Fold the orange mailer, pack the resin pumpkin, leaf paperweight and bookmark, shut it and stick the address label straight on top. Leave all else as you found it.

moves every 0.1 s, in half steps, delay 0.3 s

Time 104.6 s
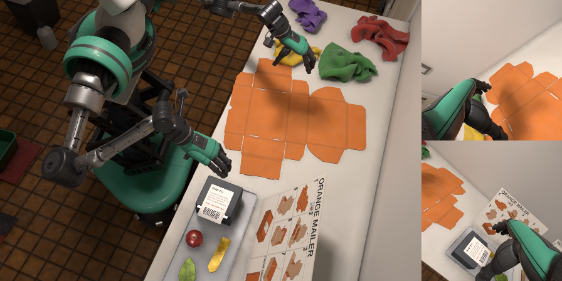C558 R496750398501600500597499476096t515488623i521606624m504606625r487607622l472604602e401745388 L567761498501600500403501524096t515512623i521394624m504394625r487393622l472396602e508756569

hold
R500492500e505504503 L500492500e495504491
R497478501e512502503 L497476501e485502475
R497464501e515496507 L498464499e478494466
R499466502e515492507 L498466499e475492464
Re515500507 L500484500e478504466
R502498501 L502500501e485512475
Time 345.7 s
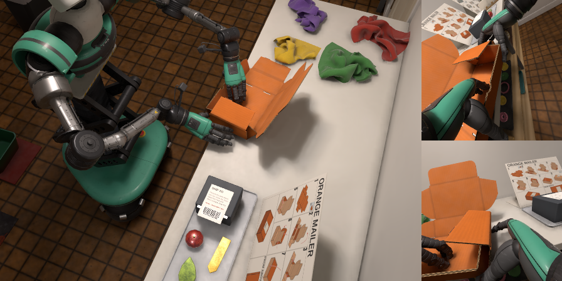C558 R507807469567563539563481425096t516485621i521595627m503616623r485632610l469611598e408756408 L516810510504600509480492598096t515513623i521395624m502383624r487393622l472396602e461778593

R472490474500498500500i500505499 Lm504526503
R479488468507492508500i500505499 L496522503m503525502
R489484462517486515500i500503499 L500518500i500496499m502524503
R495482463522486515500i500503499 L500516500
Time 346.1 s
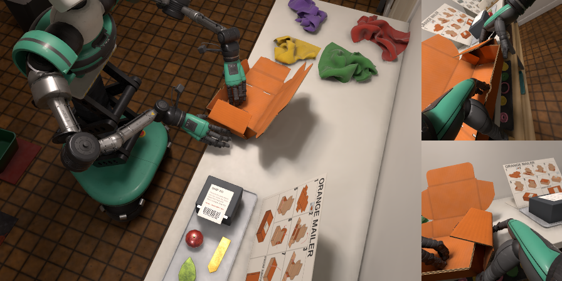C558 R504806466567563539562480424096t515489622i521597626m503616623r485632610l469611598e404755406 L516810509504600509480492598096t515513623i521395625m504388624r487393622l472396602e461779593

R497490479514490509500 L499518502t499499500
Ri500501500 Li501500500m500512502
Lt499498500i500501500m500509502
Ri500501500 L502502501500500500500m500507502
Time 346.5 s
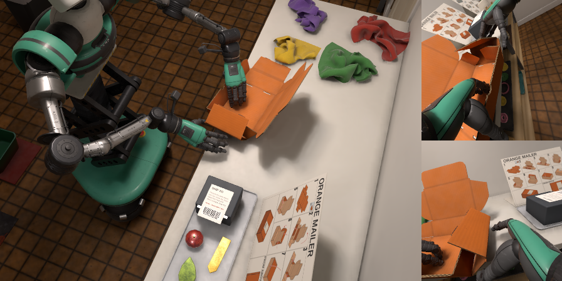C558 R500803459559563550569492428096t515492623i521602625m503616623r485632610l469611598e395749400 L516809508504600509481492598096t515513623i521394624m507401625r487393622l472396602e462778591

Lm499505502
hold
Lt500499501i500501501m499498501
Lm498495501
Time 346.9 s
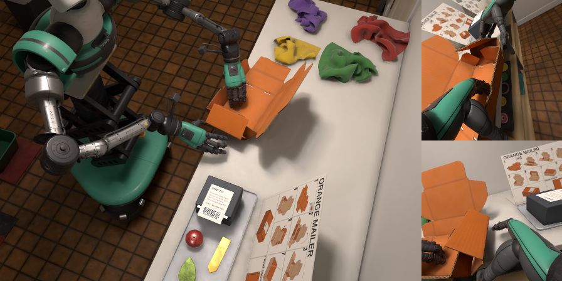C558 R500803458558563552570494429096t515492623i521604625m503616623r485632610l469611598e394748399 L516809508504600509481492598096t515511623i521394624m506405626r487393622l472396602e462778591

Lt500499500i500501500m498493500
Lm498492500
Li500499500m499491499
Re491516500 Li500500501
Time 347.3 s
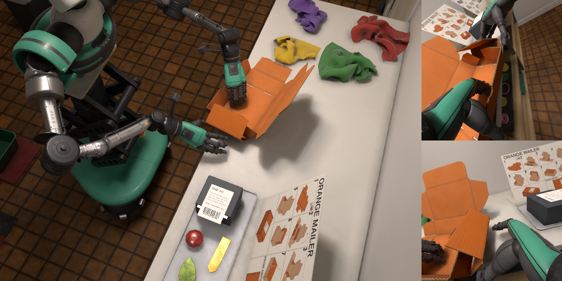C558 R500803459558563552570494429096t515492623i521605625m503616623r485632610l469611598e394748399 L516809508504600509481492598096t515512623i521394624m505406627r487393622l472396602e462778591

R500500500e483534503 L500504500t500499500i500500501m499492499
Re478544505 Lt500498500m499491499
Re477544507 Lt500497501i500499500m500491499
Re478544510 Lt500497501m500494499
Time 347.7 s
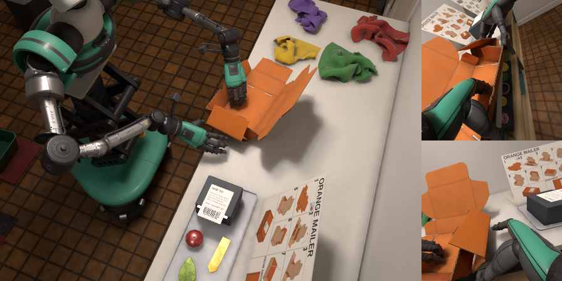C558 R500803459558563552570494429096t515492623i521605625m503616623r485632610l469611598e393749399 L517809508504600509481492598096t515511623i521394624m504400627r487393622l472396602e462778591

Re479544512 Lm501496499
Re478546514
Re479546517 Lm501500499
R500502500e478548519 Lt499500500
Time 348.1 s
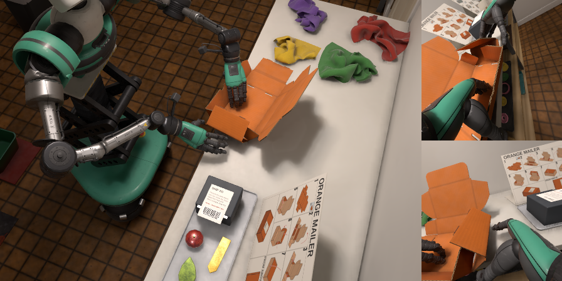C558 R500803459557563552571494429096t515492623i521605625m503616623r485632610l469611598e389758401 L517809508504600509481492598096t516508624i521394624m503391626r487393622l472396602e462778591

Re479548521 Lt499499500m501502500
R500500500502500501500e480546524
R501494489506494505500e483516508 L499498502502500501500t499500500m501503501
R499488478515488509500e490476484 L497496505504500502500
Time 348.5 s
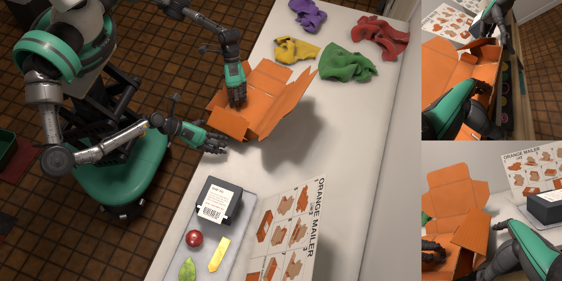C558 R500803458558563552571494429096t515492623i521605625m503616623r485632610l469611598e384767404 L517809508504599509481492598096t516507624i521394624m504390624r487393622l472396602e462778591

R500484467520486514500e494450471 L497496507504500502500m500503501
R499484464522484515500 L497494507504500502500
R516484466524480515500 L496494503502492501500t500502499m500502500
R536488466525478514500 L499496497502480501500t500504499m500501500
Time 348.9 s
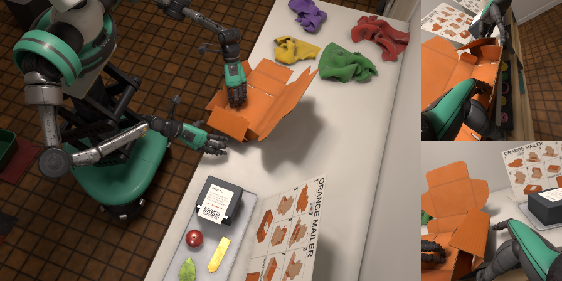C558 R500802457553562557573500432096t515492623i521605625m503616623r485632610l469611598e381770405 L516809509503599510481490598096t515507624i521394624m504392625r487393622l472396602e462778591

R552488465525478514500 L501496494500474500500m500499500
R555490462524478511500 L500496491500472500500t500502500m500499500
R554490464524478511500 L500496491500472500500
R552490469524476511500 L500496491500472500500t500501500
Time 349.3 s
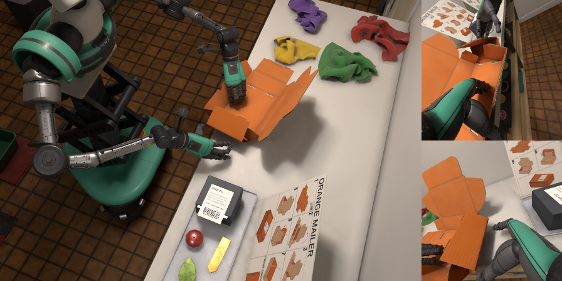C558 R502799450538556573581518444096t515492623i521605625m503616623r485632610l469611598e384760401 L516808509502599512475489596096t515509623i521394624m504395625r487393622l472396602e462778592

R535490481517482506500 L499496493500472500500
R514494493508492502500 L499498493500472500500
L499496493500474500500
L499496493500474500500
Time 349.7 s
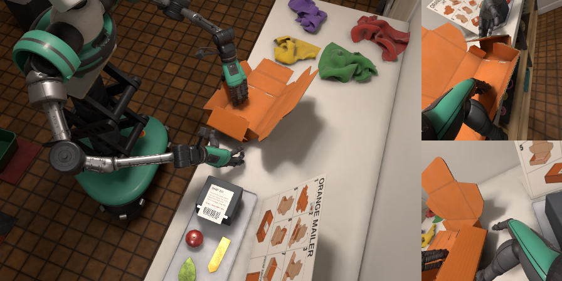C558 R513796443521545587586533461096t515492623i521605625m503616623r485632610l469611598e397761405 L516807507499599512456489589096t515512623i521394624m504394625r487393622l472396602e461779591

L500496491500472500500
L500496491500472500500
L500496496500482500500
R500500500
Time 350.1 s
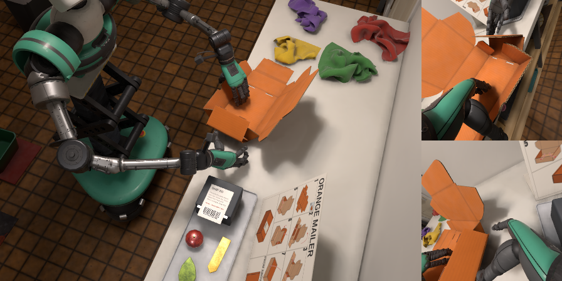C558 R515795442518542589587535466096t515492623i521605625m503616623r485632610l469611598e400762407 L516807506497599511440489579096t515513623i521394624m504394625r487393622l472396602e461780589

hold
hold
hold
hold
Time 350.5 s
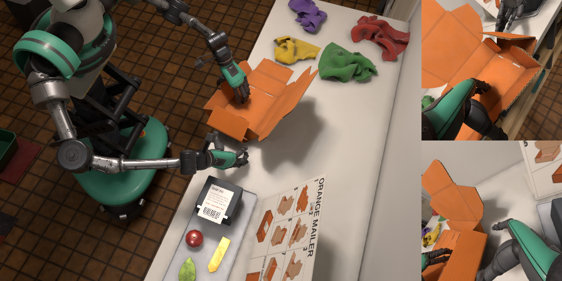C558 R515796442518542589587535466096t515492623i521605625m503616623r485632610l469611598e400762406 L516806505495599511430489570096t515513623i521394624m504394625r487393622l472396602e460781587

R497498501 L498500499
R495496502 L496498500
R495496502
L497498501
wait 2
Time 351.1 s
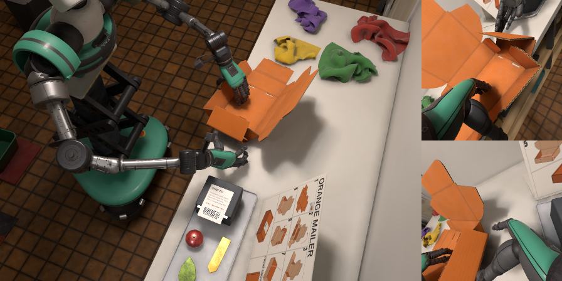C558 R514795443518542589587535466096t515492623i521605625m503616623r485632610l469611598e399762406 L515806505495599511430489570096t515513623i521394624m504394625r487393622l472396602e460781587

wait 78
Rt501501501i500501499m501511496r502487508l503493505
Rr502485509l501490506
Rt500500501m500510497r501485508l498487508
Rt500499500m500506498r499484506l496486507
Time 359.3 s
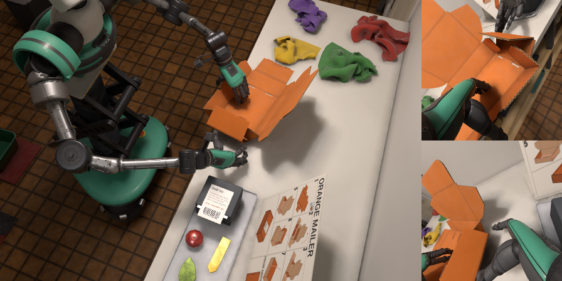C558 R514795443518542589587535466096t515492623i521605625m503617623r485631610l469611598e399762406 L515806505495599511430489570096t515513623i521394624m504394625r487393622l472396602e460781587

Rt500498500m500505499r495483506l497485506
Rt500497500r496483504l498485504
Rt500497500r498483503l499485503
Rt500497500r501483502l501485502
